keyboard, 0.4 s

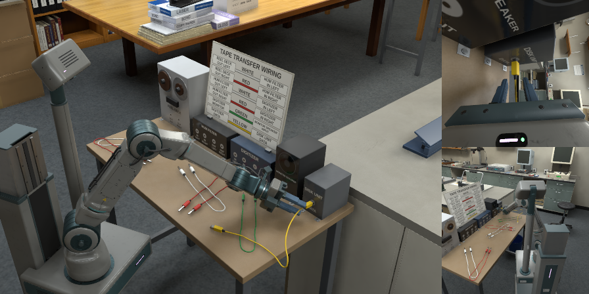R 248 1032 1284, 90 36 -25, 30 -92 -24, 32. Base. Camera 1086, 0 53 85, 100 1 0

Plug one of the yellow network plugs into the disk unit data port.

> a2 s1 i1 e1 j1
